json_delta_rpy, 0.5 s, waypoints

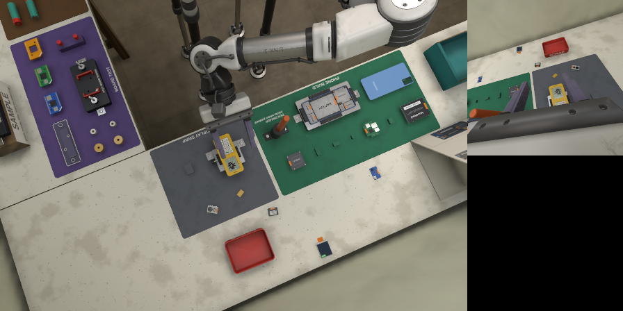R 635 -226 1009, 81 -6 -58, -8 -100 -2, 66. Base. Camera 736 -293 1731, -12 7 -99, 41 91 1

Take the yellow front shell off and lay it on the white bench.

{"arm": {"position": {"x": -36.2, "y": -16.8, "z": -39.2}, "rotation": {"roll": -0.1, "pitch": -0.2, "yaw": 3.2}}}
